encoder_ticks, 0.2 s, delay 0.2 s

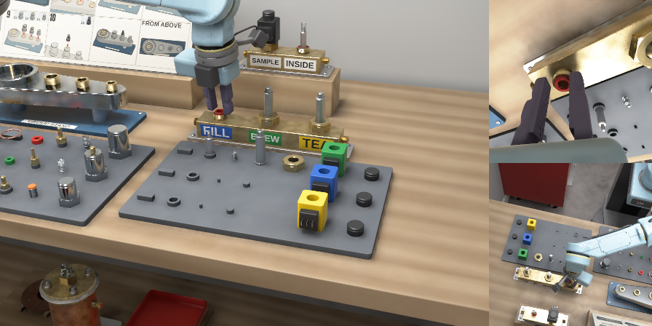R joints 0 75 -68 66 50 84 107, 673 -308 60, 16 -4 -99, -24 -97 -1, 22. Torso joints 502. Camera -237 -680 496, 82 31 -49, 34 -94 -3
2053,2900,1271,2800,2620,3006,3260,22,502

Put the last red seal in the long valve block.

2052,2895,1270,2799,2614,3010,3261,22,502
